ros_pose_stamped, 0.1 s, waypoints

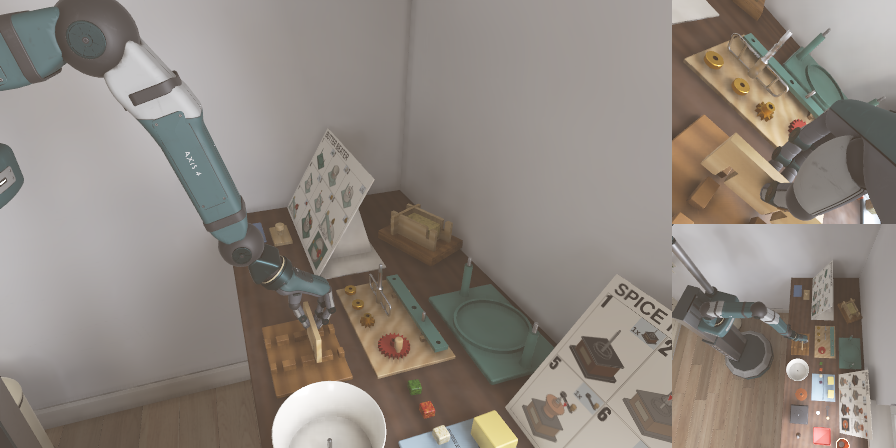R 631 123 863, 1 -5 -100, 97 26 0, 5, tips 15 36 124, 23 56 126, 6 56 125. Base. Camera 672 -525 1456, 2 87 -50, 100 -3 -2
pose: {position: {x: 0.6314, y: 0.1232, z: 0.8630}, orientation: {x: 0.610, y: 0.792, z: -0.015, w: 0.021}}
gripper: {position: 0.0050}
thumb: {thumb_x: 0.0153, thumb_y: 0.0360, thumb_z: 0.1241}
index: {index_x: 0.0234, index_y: 0.0559, index_z: 0.1256}
middle: {middle_x: 0.0061, middle_y: 0.0561, middle_z: 0.1253}
base: {forward: 0.0000, left: 0.0000, turn_left: 0.000}

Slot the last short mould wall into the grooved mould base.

pose: {position: {x: 0.6314, y: 0.1233, z: 0.9058}, orientation: {x: 0.611, y: 0.792, z: -0.016, w: 0.021}}
gripper: {position: 0.0000}
thumb: {thumb_x: 0.0163, thumb_y: 0.0502, thumb_z: 0.1195}
index: {index_x: 0.0218, index_y: 0.0478, index_z: 0.1226}
middle: {middle_x: 0.0057, middle_y: 0.0503, middle_z: 0.1223}
base: {forward: -0.0007, left: 0.0000, turn_left: 0.000}
